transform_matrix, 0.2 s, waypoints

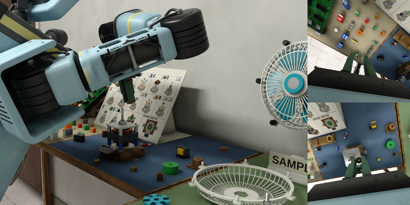R 430 -97 194, 27 0 -96, 0 -100 0, 15. L 403 332 172, 0 0 -100, 35 -94 0, 29. Base. Camera -249 -971 371, 66 73 -17, 75 -66 1
right matrix: 0.964 -0.002 0.265 0.430 -0.003 -1.000 0.003 -0.097 0.265 -0.003 -0.964 0.194; gripper: 0.015
left matrix: 0.939 0.345 -0.004 0.403 0.345 -0.939 0.002 0.332 -0.003 -0.003 -1.000 0.172; gripper: 0.029
base: 0.000 0.000 0.000

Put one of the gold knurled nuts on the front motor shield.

right matrix: 0.965 -0.001 0.261 0.402 -0.002 -1.000 0.003 -0.091 0.261 -0.004 -0.965 0.188; gripper: 0.000
left matrix: 0.939 0.345 -0.004 0.403 0.345 -0.939 0.002 0.332 -0.003 -0.003 -1.000 0.171
